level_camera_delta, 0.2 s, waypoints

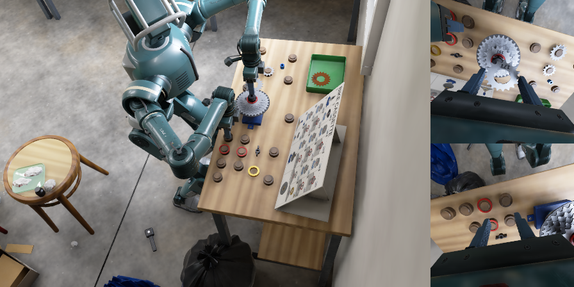R -122 1367 933, 0 100 0, 24 0 97, 51. L -18 1272 1073, 1 100 -1, 23 0 97, 71. Base. Camera 1462, -11 84 53, 99 13 0

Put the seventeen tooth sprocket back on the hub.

R481532474500500500500 L490521488500500500490
